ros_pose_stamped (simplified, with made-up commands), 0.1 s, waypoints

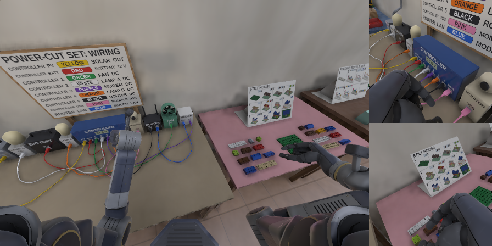R 359 -381 259, 45 56 -70, 78 -63 0, 9, tips 15 29 125, 15 64 125, 7 43 74, -10 41 66, -21 39 60. L 510 291 176, 62 -5 -78, -7 -100 1, 9, tips 15 -30 125, 15 -64 125, 7 -43 74, -10 -40 66, -21 -39 59. Base. Head 0 46. Camera 112 0 671, 70 0 -72, 0 -100 0
right_pose: {position: {x: 0.3588, y: -0.3813, z: 0.2588}, orientation: {x: -0.831, y: -0.399, z: -0.350, w: 0.168}}
right_gripper: {position: 0.0091}
right_thumb: {thumb_x: 0.0149, thumb_y: 0.0294, thumb_z: 0.1248}
right_index: {index_x: 0.0154, index_y: 0.0639, index_z: 0.1253}
right_middle: {middle_x: 0.0067, middle_y: 0.0431, middle_z: 0.0736}
right_ring: {ring_x: -0.0098, ring_y: 0.0407, ring_z: 0.0663}
right_little: {little_x: -0.0211, little_y: 0.0389, little_z: 0.0597}
left_pose: {position: {x: 0.5097, y: 0.2907, z: 0.1764}, orientation: {x: 0.943, y: -0.032, z: 0.330, w: 0.016}}
left_gripper: {position: 0.0089}
left_thumb: {thumb_x: 0.0153, thumb_y: -0.0296, thumb_z: 0.1246}
left_index: {index_x: 0.0154, index_y: -0.0639, index_z: 0.1255}
left_middle: {middle_x: 0.0066, middle_y: -0.0430, middle_z: 0.0737}
left_ring: {ring_x: -0.0099, ring_y: -0.0403, ring_z: 0.0661}
left_little: {little_x: -0.0214, little_y: -0.0388, little_z: 0.0595}
base: {forward: 0.0000, left: 0.0000, turn_left: 0.000}
head: {pan: -0.001, tilt: 0.799}

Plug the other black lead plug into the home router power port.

right_pose: {position: {x: 0.3587, y: -0.3812, z: 0.2589}, orientation: {x: -0.831, y: -0.399, z: -0.350, w: 0.168}}
right_gripper: {position: 0.0102}
right_thumb: {thumb_x: 0.0155, thumb_y: 0.0291, thumb_z: 0.1247}
right_index: {index_x: 0.0153, index_y: 0.0636, index_z: 0.1252}
right_middle: {middle_x: 0.0057, middle_y: 0.0433, middle_z: 0.0729}
right_little: {little_x: -0.0209, little_y: 0.0388, little_z: 0.0597}
left_pose: {position: {x: 0.4620, y: 0.3191, z: 0.2050}, orientation: {x: 0.928, y: -0.138, z: 0.343, w: 0.052}}
left_thumb: {thumb_x: 0.0157, thumb_y: -0.0295, thumb_z: 0.1246}
left_index: {index_x: 0.0153, index_y: -0.0637, index_z: 0.1254}
left_middle: {middle_x: 0.0057, middle_y: -0.0432, middle_z: 0.0730}
left_ring: {ring_x: -0.0100, ring_y: -0.0405, ring_z: 0.0656}
left_little: {little_x: -0.0212, little_y: -0.0386, little_z: 0.0596}
base: {forward: 0.0004, left: -0.0001, turn_left: -0.001}
head: {pan: 0.007, tilt: 0.794}
